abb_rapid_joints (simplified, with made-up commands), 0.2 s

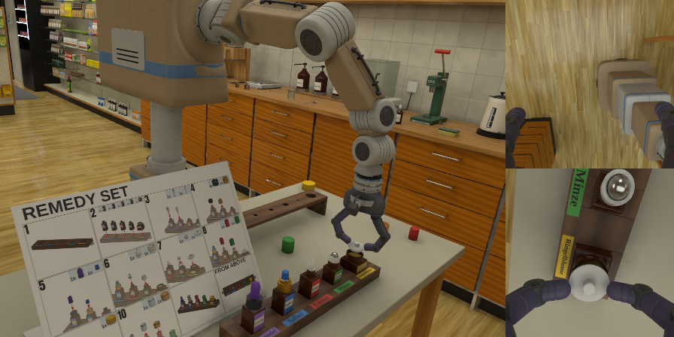R joints 59 96 -120 78 -29 14 -23, 90 -676 78, 0 1 -100, -20 98 1, 31, tips 0 -25 130, 0 23 131. L joints -26 147 34 115 -59 40 -113, 345 322 418, 0 0 -100, 0 -100 0, 126, tips 0 75 146, 0 -74 147. Torso joints 689. Base. Camera -682 -1106 547, 66 68 -33, 73 -68 6
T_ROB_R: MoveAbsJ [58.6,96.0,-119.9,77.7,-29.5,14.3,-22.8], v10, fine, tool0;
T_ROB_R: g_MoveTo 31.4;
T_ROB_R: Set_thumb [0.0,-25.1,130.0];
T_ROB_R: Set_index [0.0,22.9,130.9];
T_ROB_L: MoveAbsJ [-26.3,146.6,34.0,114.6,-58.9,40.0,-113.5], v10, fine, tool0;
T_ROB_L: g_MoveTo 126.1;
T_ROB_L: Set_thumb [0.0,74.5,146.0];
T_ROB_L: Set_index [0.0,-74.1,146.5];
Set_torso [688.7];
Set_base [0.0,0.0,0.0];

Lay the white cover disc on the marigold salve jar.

T_ROB_R: MoveAbsJ [58.3,95.9,-120.4,77.7,-28.7,14.2,-22.6], v20, fine, tool0;
T_ROB_R: g_MoveTo 16.5;
T_ROB_R: Set_thumb [0.0,-21.5,128.6];
T_ROB_R: Set_index [0.0,16.0,128.3];
T_ROB_L: MoveAbsJ [-26.2,146.5,34.0,114.7,-59.0,40.0,-113.4], v10, fine, tool0;
